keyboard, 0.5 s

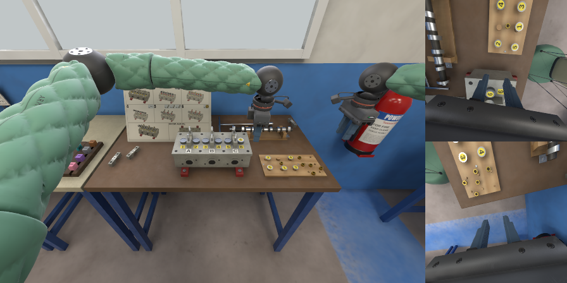R 499 380 506, 0 100 0, 1 0 100, 31. L 166 387 505, -1 100 0, -16 0 -99, 32. Base. Head 0 39. Camera 531, 0 64 77, 100 0 0

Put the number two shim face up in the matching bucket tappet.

L> d66 f66
